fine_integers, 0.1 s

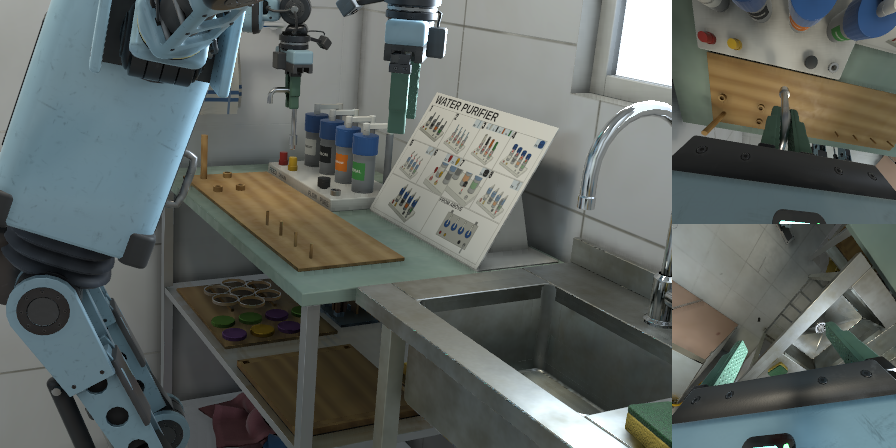R 334 -371 353, -1 0 -100, 42 91 0, 110. L 379 538 219, 1 0 -100, 19 -98 0, 11. Base. Camera -36 -1454 543, 25 93 -28, 97 -24 6
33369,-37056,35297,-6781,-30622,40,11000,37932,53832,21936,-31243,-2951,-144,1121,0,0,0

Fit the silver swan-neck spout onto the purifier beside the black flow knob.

33368,-37080,35281,-6782,-30623,22,11000,42217,48914,22236,-31258,-3102,-129,0,-4,-10,-1
